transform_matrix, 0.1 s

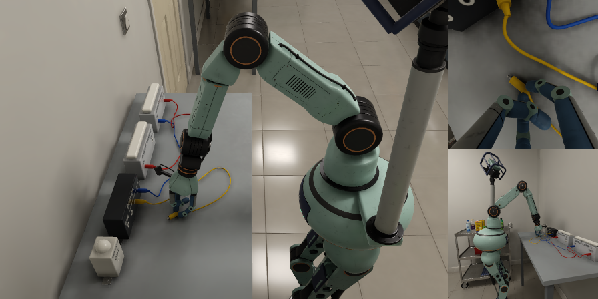R 501 51 17, 28 25 -93, -70 -61 -37, 21, tips 0 28 102, 12 6 146, -11 6 146. Base. Camera 272 828 982, 6 -74 -67, -100 -5 -4
matrix: 0.657 -0.699 0.282 0.501 -0.754 -0.609 0.246 0.051 -0.001 -0.374 -0.927 0.017; gripper: 0.021; thumb: 0.000 0.028 0.102; index: 0.012 0.006 0.146; middle: -0.011 0.006 0.146
base: 0.000 0.000 0.000

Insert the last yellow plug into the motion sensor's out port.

matrix: 0.657 -0.700 0.281 0.502 -0.754 -0.609 0.246 0.051 -0.001 -0.374 -0.928 0.015; index: 0.010 0.008 0.148; middle: -0.012 0.008 0.148
